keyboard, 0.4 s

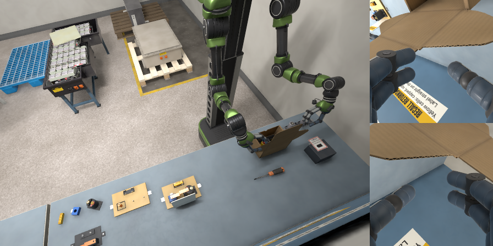R 359 945 494, 85 53 -3, 45 -69 57, 34, tips 0 -26 145, 12 25 147, -12 25 147. L 656 930 626, -63 62 -46, 76 62 -21, 34, tips 0 26 146, 12 -25 147, -12 -25 147. Base. Camera 1196, -6 82 58, 100 7 0

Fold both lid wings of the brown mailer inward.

L> d8 f9 s13 k1 q3 j3 x1
